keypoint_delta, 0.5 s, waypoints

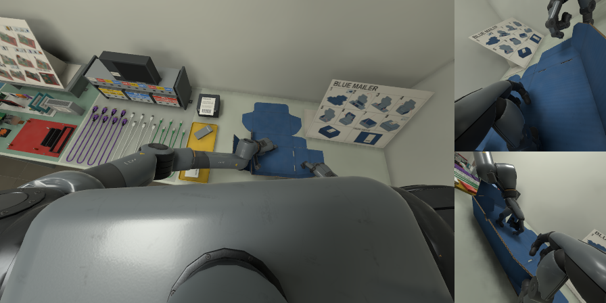R 382 714 175, -19 92 33, -42 -38 82, 29, tips 17 15 108, 27 77 109, 6 44 75, -13 40 67. L 202 761 295, 13 99 7, -86 15 -49, 28, tips 17 -16 108, 27 -77 109, 6 -44 75, -13 -40 66. Base. Head -3 69. Camera 1568, 0 93 36, 100 0 0

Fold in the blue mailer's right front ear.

R426484556535502448511529427t500500500i500500499m500500500r500500500 L496512498500502500513497508t505508501i501500500m500500500r500500500
